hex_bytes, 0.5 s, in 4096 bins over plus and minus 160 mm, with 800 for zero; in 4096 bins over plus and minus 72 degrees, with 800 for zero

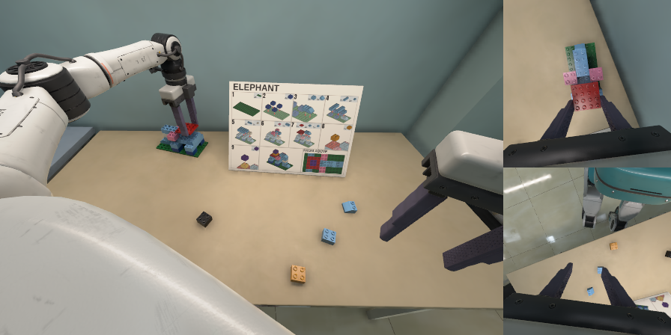R 244 271 102, 0 100 0, -87 0 50, 70. L -233 397 586, 0 100 0, 29 0 96, 63. Base. Head 30 47. Camera 504, 0 73 69, 100 0 0

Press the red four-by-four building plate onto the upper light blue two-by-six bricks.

80080080080080080073B7F580390B80580E7F0967800800800800800
